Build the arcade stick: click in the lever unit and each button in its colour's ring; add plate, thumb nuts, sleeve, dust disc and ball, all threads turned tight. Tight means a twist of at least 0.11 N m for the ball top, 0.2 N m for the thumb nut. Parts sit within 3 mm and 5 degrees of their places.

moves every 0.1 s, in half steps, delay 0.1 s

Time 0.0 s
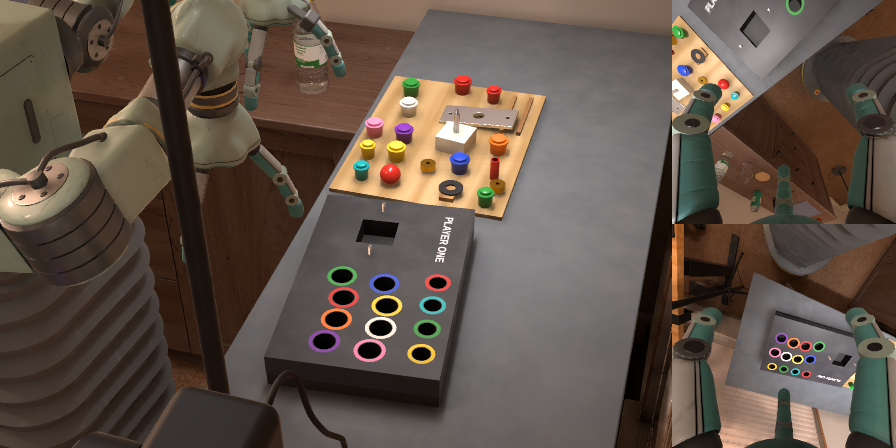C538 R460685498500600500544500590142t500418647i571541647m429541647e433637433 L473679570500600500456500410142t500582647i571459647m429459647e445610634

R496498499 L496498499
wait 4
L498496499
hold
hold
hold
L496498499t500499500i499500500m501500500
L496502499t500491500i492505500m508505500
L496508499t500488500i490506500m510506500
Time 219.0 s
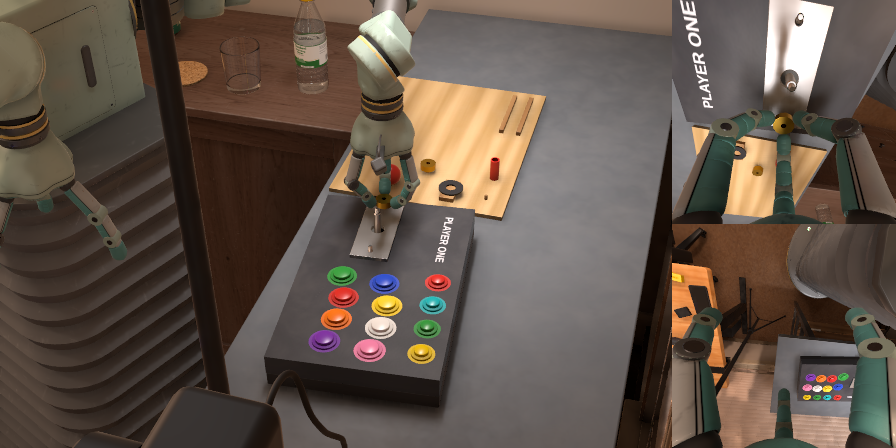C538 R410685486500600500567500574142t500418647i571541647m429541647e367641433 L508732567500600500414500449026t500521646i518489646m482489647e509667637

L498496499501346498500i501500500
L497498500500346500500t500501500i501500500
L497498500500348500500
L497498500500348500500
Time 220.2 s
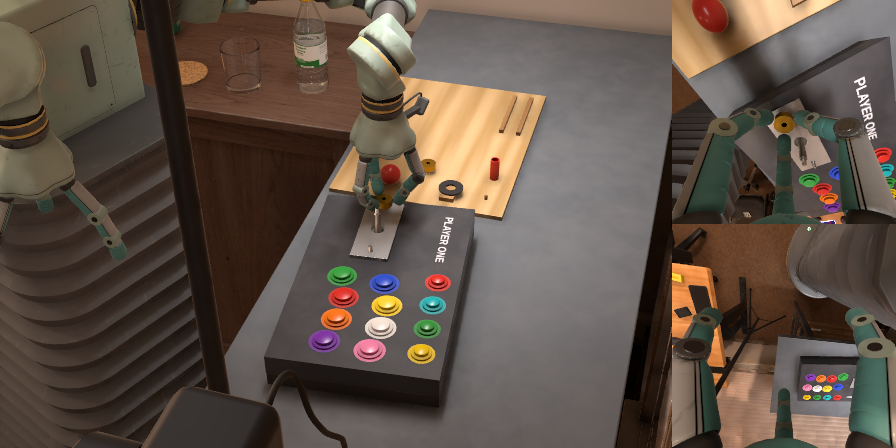C538 R410685486500600500567500574142t500418647i571541647m429541647e367641433 L508732567500600500599500489028t500522646i519489646m481489647e508676637

L497498500501348498500
L497496500500348500500
L497496500500348500500m499499500
L497496500500348500500
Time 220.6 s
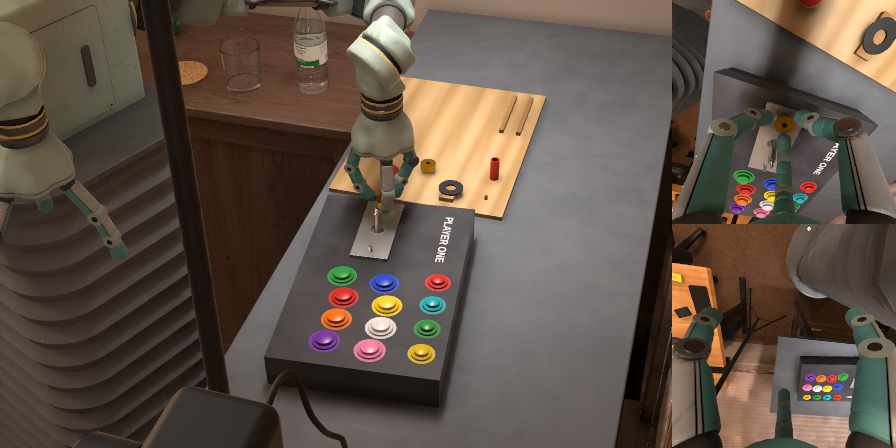C538 R410685486500600500567500574142t500418647i571541647m429541647e367641433 L508732567500600500575500566028t500522646i519489646m481489647e507680637

L499498502501348498500
L497498500501348498500
L497498500501348498500
L497498500500354500500
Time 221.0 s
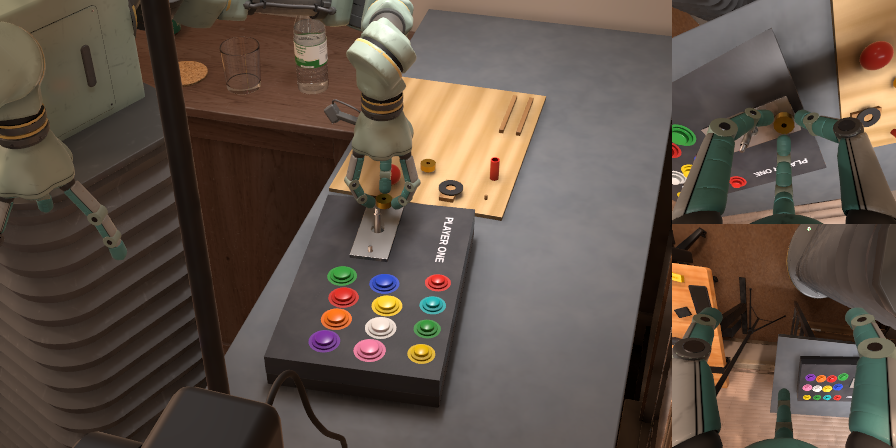C538 R410685486500600500567500574142t500418647i571541647m429541647e367641433 L508732567500600500501500600029t500522646i519489646m480488647e506685636

L497498500500394500500
L497498500500438500500
hold
hold
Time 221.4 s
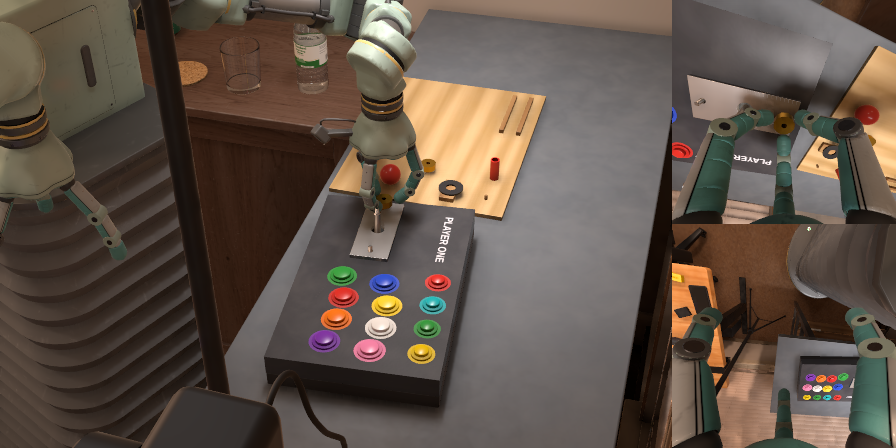C538 R410685486500600500567500574142t500418647i571541647m429541647e367641433 L508732567500600500449500586029t500522646i519489646m480488647e505690635

hold
hold
L497502500t500496500i496502500m504503500
L497506500500508500500
L497506500500548500500t500496500i496502500m504503500
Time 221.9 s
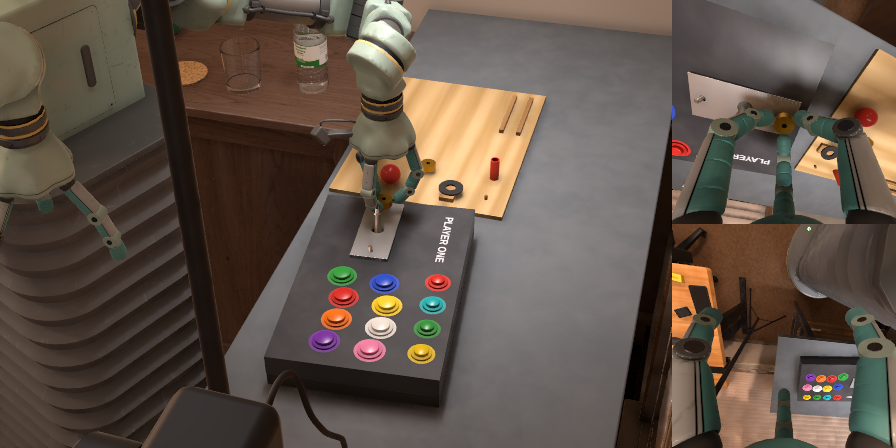C538 R410685486500600500567500574142t500418647i571541647m429541647e367641433 L508732567500600500446500584025t500521646i518490646m482489647e505690635

L497502500500592500500t500501500i496502500m501500500
L497500500500630500500t500499500i499501500m503501499
L499498502500646500500t500494497i493505496m510504495
L499498502500652500500t500491496i490508494m512507494
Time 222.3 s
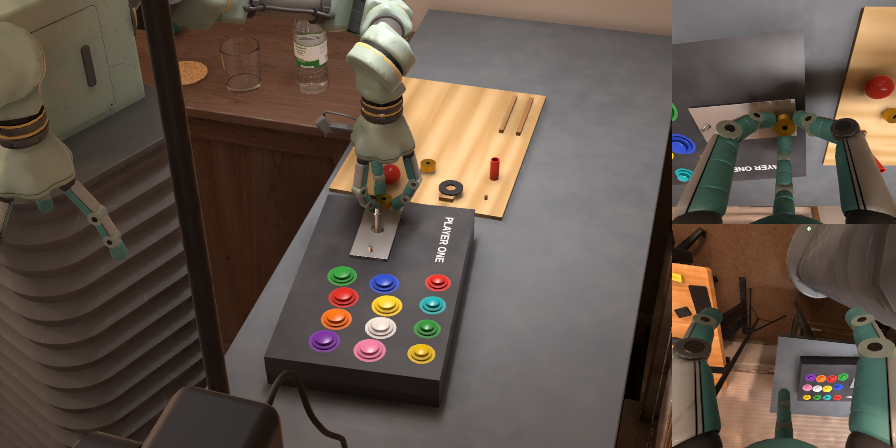C538 R410685486500600500567500574142t500418647i571541647m429541647e367641433 L508733566500600500491500600022t500520647i515490647m483491647e505688635

L499496502499652502500t500490496i488509493m512507494
L499496502499652502500t500490496i488509493m512507494
L499496502499652502500t500489495i487509492m513508493
L499496502500654500500t500488495i485511491m515509492
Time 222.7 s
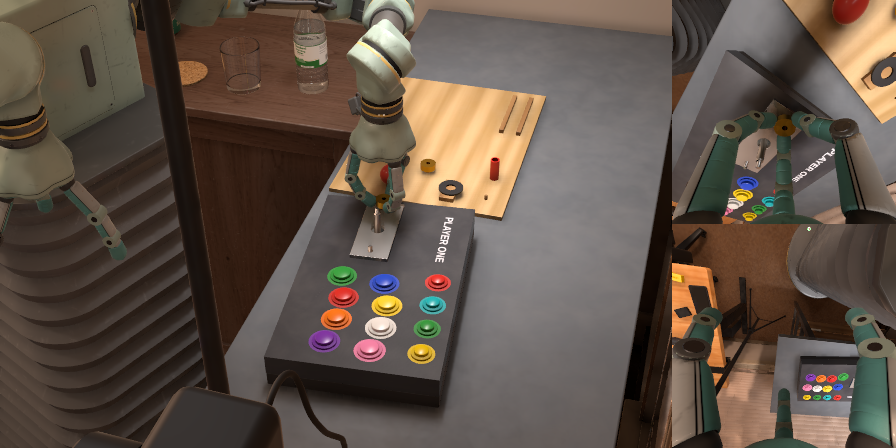C538 R410685486500600500567500574142t500418647i571541647m429541647e367641433 L508733567500600500567500574020t500518646i515490646m485491646e506682636

L499496502498654499500t500486494i483512490m516510491
L498496499498654499500t500486493i482512489m517510490
L498496499499654502500m517511490
L498496499500654500500
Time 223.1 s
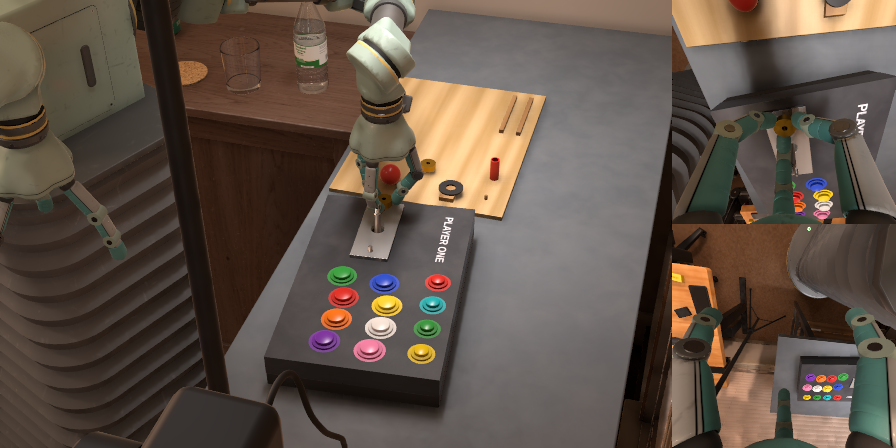C538 R410685486500600500567500574142t500418647i571541647m429541647e367641433 L508733567500600500600500499019t500518646i514490646m485491646e507677637

L498496499500654500500
L498496499500652500500
L497496500499652502500
L497496500499652502500
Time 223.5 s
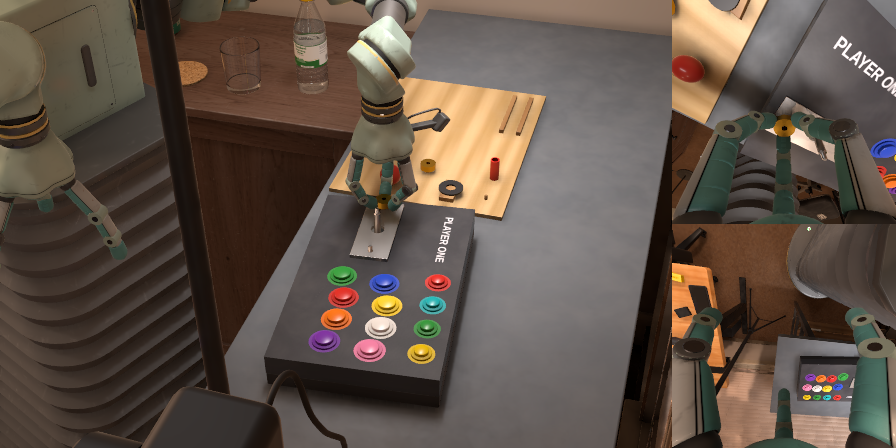C538 R410685486500600500567500574142t500418647i571541647m429541647e367641433 L508733567500600500567500425019t500518646i514490646m485491646e508674637

L496496499499654502500
L496496499500654500500
L496496499500654500500
L496496499500654500500
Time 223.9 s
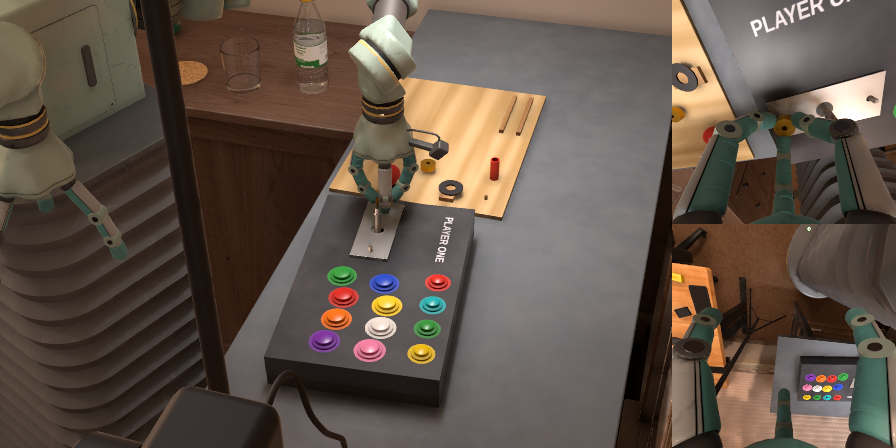C538 R410685486500600500567500574142t500418647i571541647m429541647e367641433 L508733567500600500489500401019t500518646i514490646m485491646e508671637

L496496499499654502500
L496494499499654502500
L496496499499654502500
L494494501500654500500i483513489
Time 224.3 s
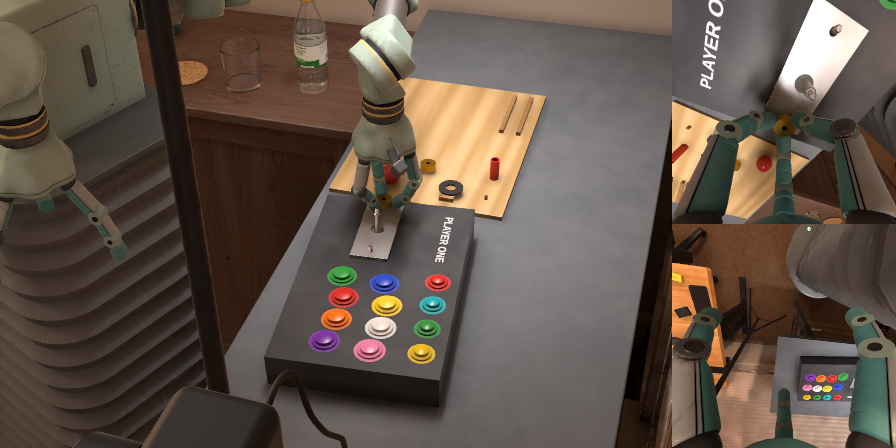C538 R410685486500600500567500574142t500418647i571541647m429541647e367641433 L508733567500600500425500433019t500518646i514490646m485491646e509668637

L494494501500654500500
L494494501500654500500
L496496502500646500500
L496496502500606500500
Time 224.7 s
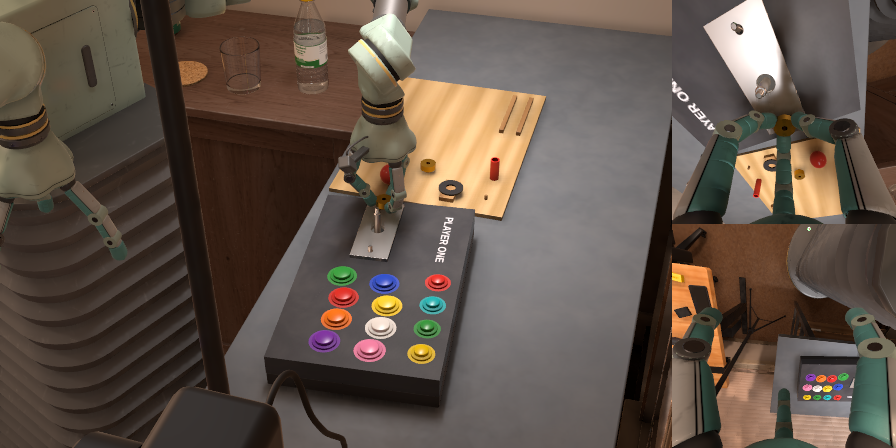C538 R410685486500600500567500574142t500418647i571541647m429541647e367641433 L508733567500600500402500521019t500518646i514490646m485491646e509665637

L496494502500560500500
hold
hold
hold
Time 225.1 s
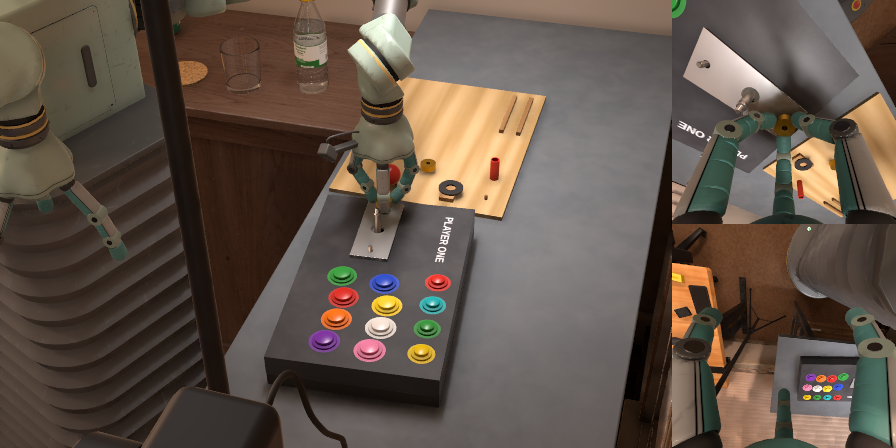C538 R410685486500600500567500574142t500418647i571541647m429541647e367641433 L508733566500600500416500555019t500518646i514490646m485491646e509664636

L496496502500500500500
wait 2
L496490502t500493497i491507495m509506496
L496486502500490500500t500501500i499500500m501500500
L496486502500452500500t500502500i501499500m499499500
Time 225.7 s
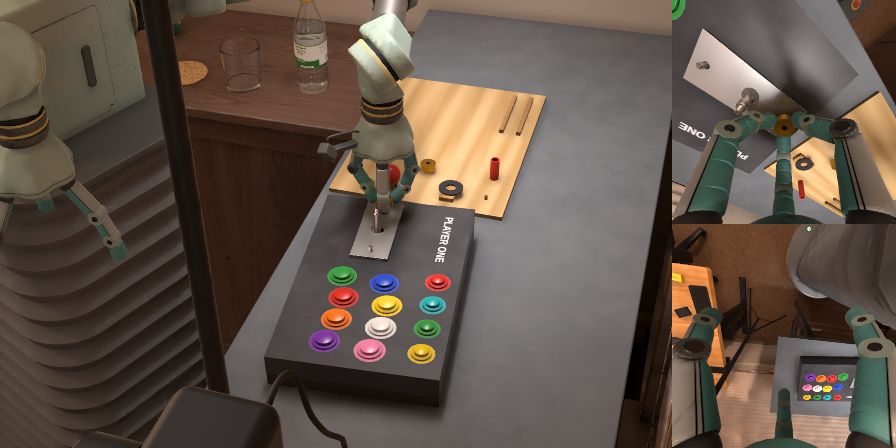C538 R410685486500600500567500574142t500418647i571541647m429541647e367641433 L508733567500600500417500556020t500518646i515490646m485491646e509664637

L497488500500406500500t500503500i502499500m498499500
L497492500500370500500m498500499
L497496500500354500500t500501500
L498498499501348498500t500499500e502510494
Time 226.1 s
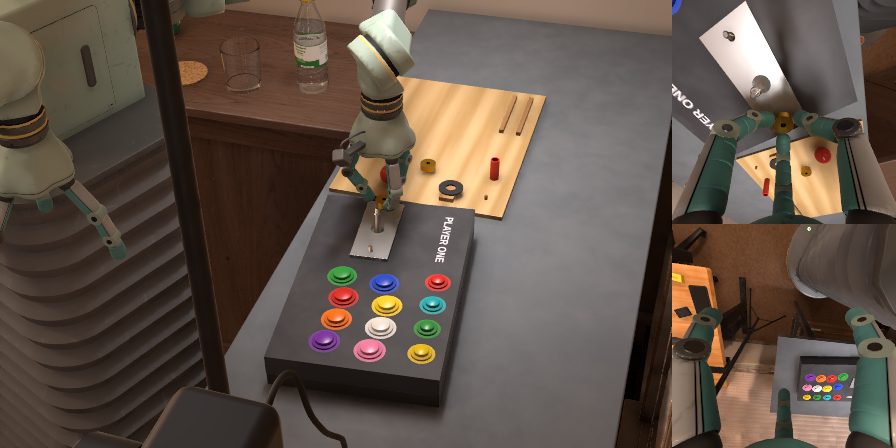C538 R410685486500600500567500574142t500418647i571541647m429541647e367641433 L508731567500600500401500511025t500521646i517489647m483489646e509665637

L499498502501346498500t500499500i502500500m499500500
L497498500500346500500t500501500
L497496500500346500500t500501500
L497496500500348500500
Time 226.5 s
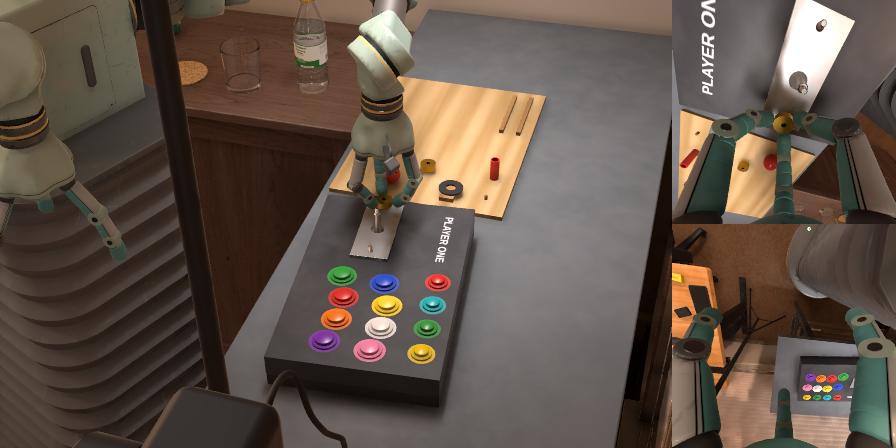C538 R410685486500600500567500574142t500418647i571541647m429541647e367641433 L508732567500600500425500434026t500521646i518489647m482489646e509666637

L497498500501348498500t500501501i501500500m499499501
L497498500501348498500
L497498500501346498500
L497496500500346500500
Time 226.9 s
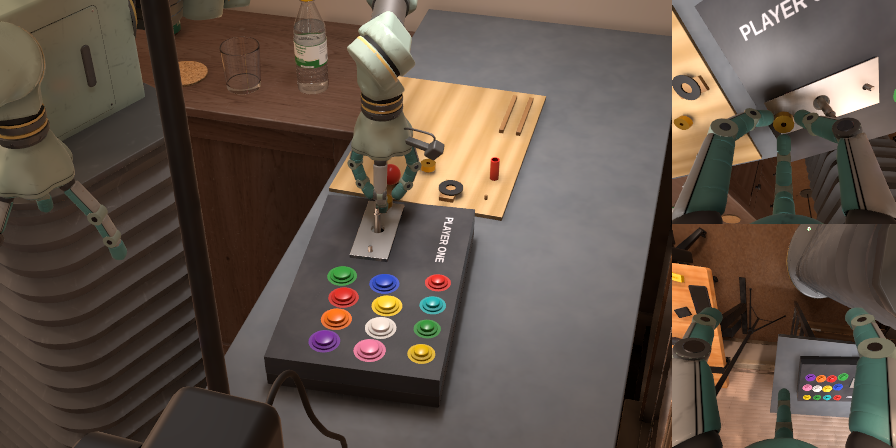C538 R410685486500600500567500574142t500418647i571541647m429541647e367641433 L508732567500600500499500400028t500522647i519489647m481489647e509669637

L497496500500346500500
L497498500500346500500
L497498500501346498500
L497498500501346498500
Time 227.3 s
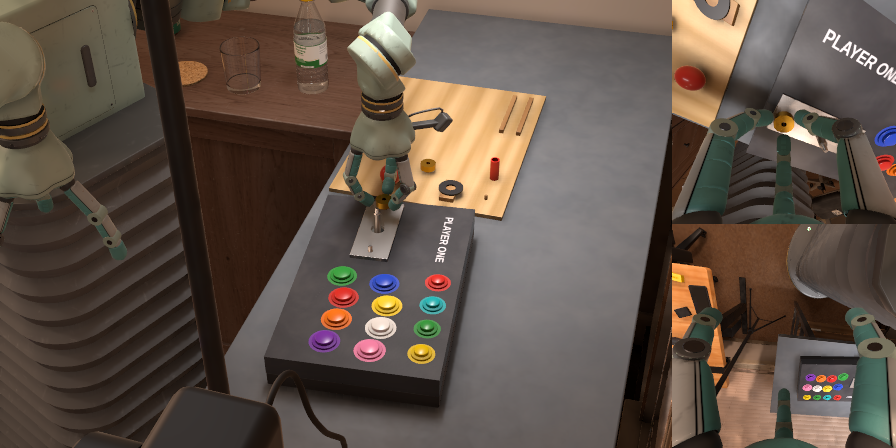C538 R410685486500600500567500574142t500418647i571541647m429541647e367641433 L508732567500600500574500432029t500522647i519489647m481489647e508673637

L497498500501348498500
L497498500500348500500
L497498500500348500500
L497496500500346500500
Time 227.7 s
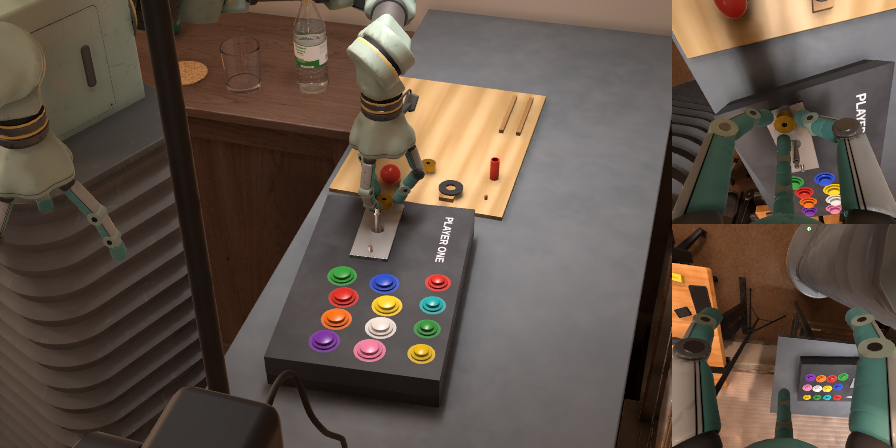C538 R410685486500600500567500574142t500418647i571541647m429541647e367641433 L508732567500600500600500509029t500522647i519489647m481489647e507676637

L499496502501346498500
L498496499501346498500
L498498499501346498500
L497498500500346500500
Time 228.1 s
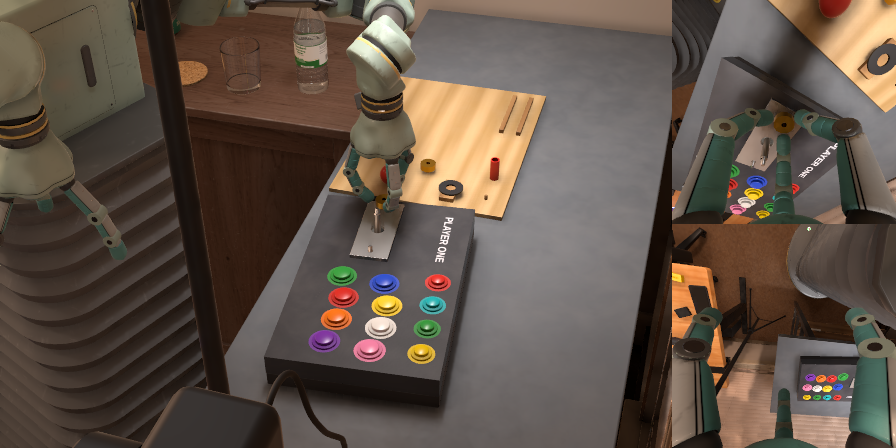C538 R410685486500600500567500574142t500418647i571541647m429541647e367641433 L508731567500600500568500573028t500522647i519489647m481489647e507681637

L497498500500348500500
L497498500500348500500
L497498500501356498500
L497498500500392500500
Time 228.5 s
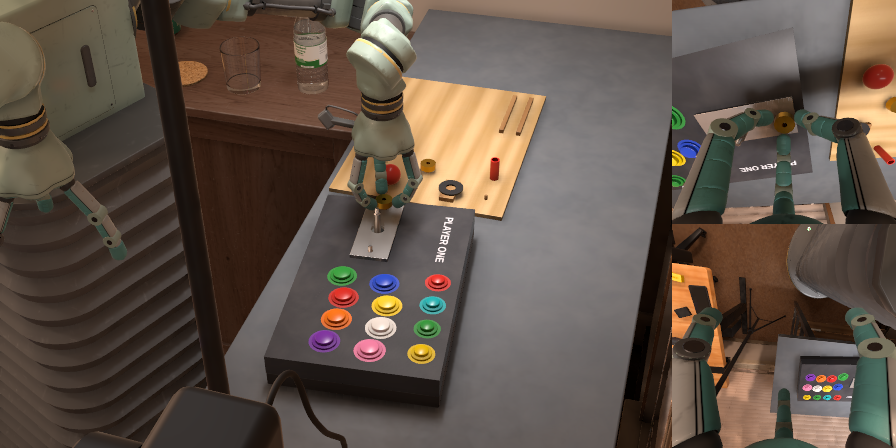C538 R410685486500600500567500574142t500418647i571541647m429541647e367641433 L508732567500600500481500598028t500522647i519489647m481489647e506686636

hold
L499496502500476500500
hold
hold
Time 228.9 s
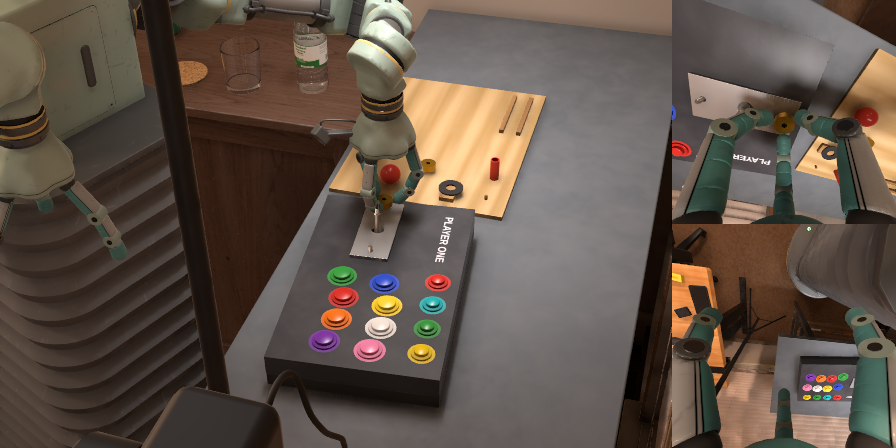C538 R410685486500600500567500574142t500418647i571541647m429541647e367641433 L508732567500600500446500584028t500522647i519489647m481489647e505689635

hold
L497502500t500494500i495503500m505503500
L497506500500508500500
L497508500500546500500t500494500i495503500m505503500
L497504500500592500500t500498499i499501499m502502499
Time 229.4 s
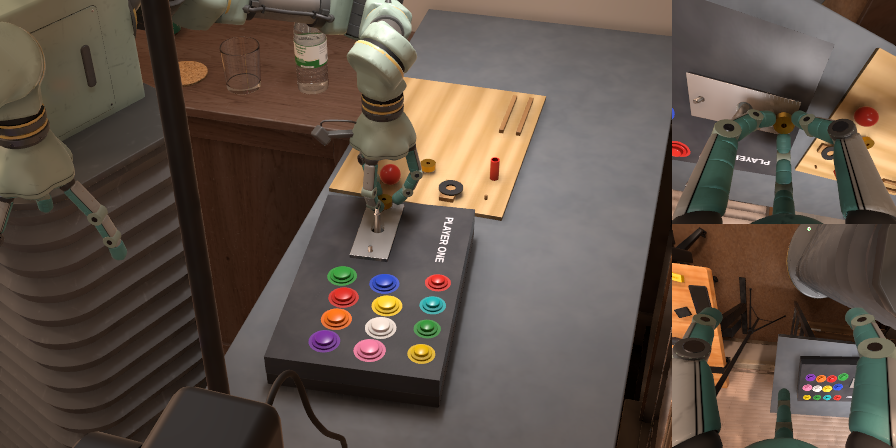C538 R410685486500600500567500574142t500418647i571541647m429541647e367641433 L508732567500600500448500585022t500519647i516490647m483490648e505689635

L497502500500630500500t500493496i492505496m509506495
L497500500500648500500t500487493i486510491m517509490
L497500500500652500500t500485493i484511490m519510489
L497498500499652502500t500488495i488509493m515507492
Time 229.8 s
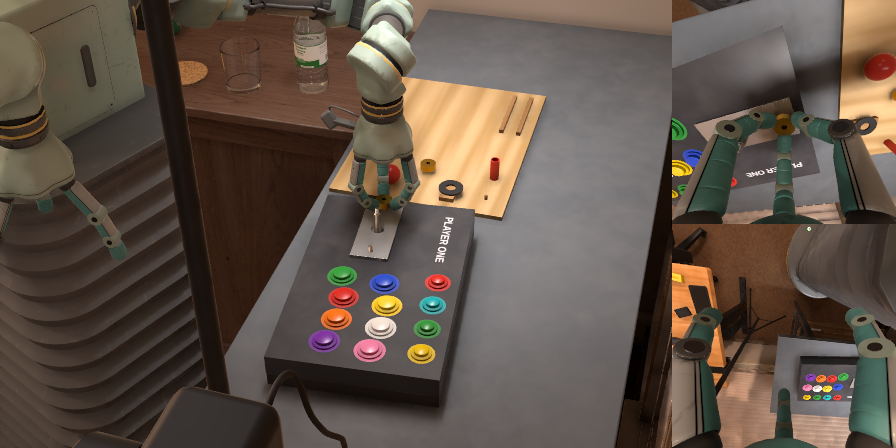C538 R410685486500600500567500574142t500418647i571541647m429541647e367641433 L508733567500600500511500599019t500518646i514490646m484491646e506686636

L497498500499652502500i488510493m515508492
L497498500499654502500t500486494i486511492m517509491
L497498500500654500500t500485492i484512490m519510489
L497496500500654500500t500484492i483513490
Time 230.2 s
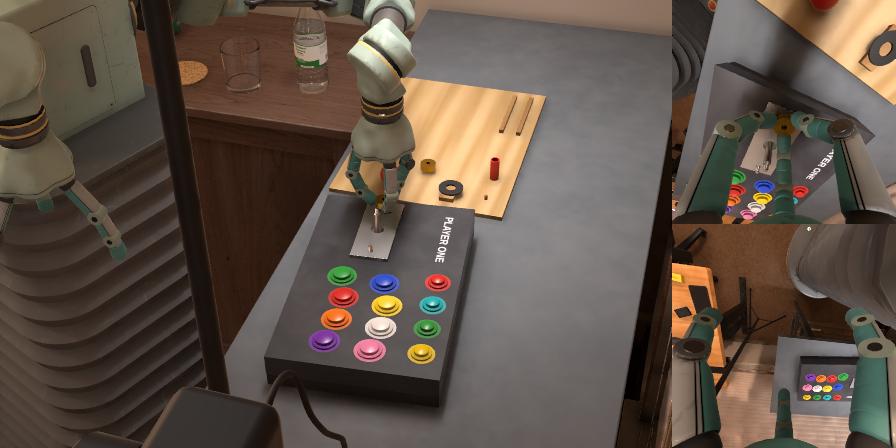C538 R410685486500600500567500574142t500418647i571541647m429541647e367641433 L508733567500600500581500558019t500517647i514490646m485491646e507680637

L497496500500654500500
L497496500499654502500m519511489
L497496500499654502500
L497496500499652502500
